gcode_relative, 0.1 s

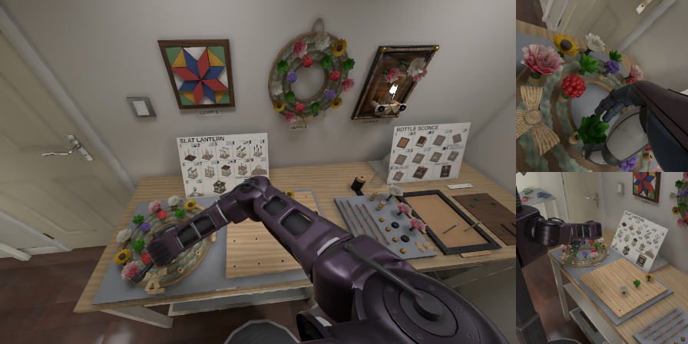R 473 137 100, 0 0 -100, 94 33 0, 38, tips 13 14 104, 20 65 105, 5 65 105, -8 35 50, -18 34 45. Base. Head -26 44. Camera 125 -37 710, 65 -31 -70, -44 -90 0

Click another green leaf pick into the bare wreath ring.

G91 G1 X0.0 Y-0.1 Z-2.2 A0.0 B0.0 C0.0 S23.4
